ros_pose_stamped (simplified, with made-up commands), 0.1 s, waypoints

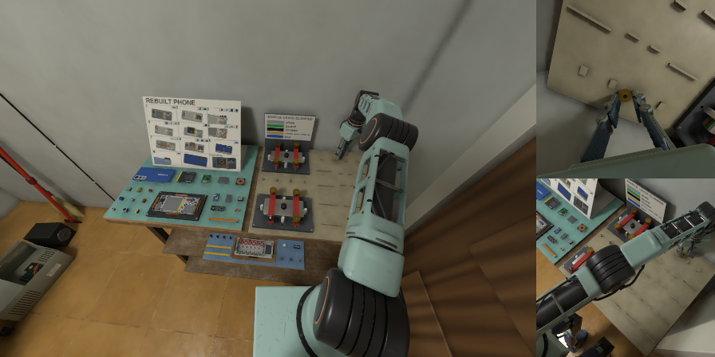R 697 -220 19, 6 4 -100, -59 81 0, 26. Base. Head 0 49. Camera -2 135 639, 66 0 -75, 0 -100 0
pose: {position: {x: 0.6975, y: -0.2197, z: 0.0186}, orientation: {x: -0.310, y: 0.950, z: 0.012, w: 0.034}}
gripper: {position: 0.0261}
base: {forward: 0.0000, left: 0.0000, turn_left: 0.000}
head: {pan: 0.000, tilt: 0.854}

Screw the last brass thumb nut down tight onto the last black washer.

pose: {position: {x: 0.6924, y: -0.2147, z: 0.0526}, orientation: {x: -0.366, y: 0.930, z: 0.015, w: 0.033}}
gripper: {position: 0.0002}
base: {forward: 0.0004, left: -0.0008, turn_left: 0.001}
head: {pan: 0.000, tilt: 0.851}
